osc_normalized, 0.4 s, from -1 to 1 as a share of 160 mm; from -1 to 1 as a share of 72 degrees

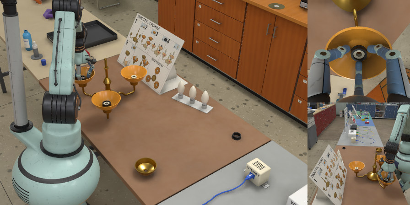R 335 366 106, -1 -1 -100, -94 33 0, 46, tips 0 -31 147, 27 16 146, -27 15 146. Base. Camera -629 -1047 1150, 59 56 -58, 69 -72 0

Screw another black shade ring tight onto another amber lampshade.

[0.000, 0.000, 0.000, 0.005, -0.004, -0.001, 0.39, 0.000, 0.019, 0.000, -0.016, -0.010, 0.000, 0.013, -0.008, 0.000, 0.000, 0.000, 0.000]
